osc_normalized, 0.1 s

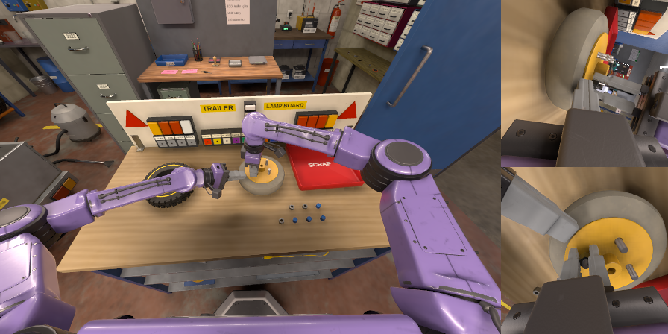R 546 -21 76, 0 0 -100, 98 -21 0, 16. L 538 27 67, 37 -85 -36, 14 -33 93, 0. Base. Head -1 48. Camera 128 -1 568, 67 -1 -74, -1 -100 0

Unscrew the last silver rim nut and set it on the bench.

[-0.009, -0.003, 0.000, 0.000, -0.001, 0.362, 1.00, 0.000, 0.000, 0.000, 0.000, 0.000, 0.000, 1.00, 0.000, 0.000, 0.000, 0.000, 0.000]
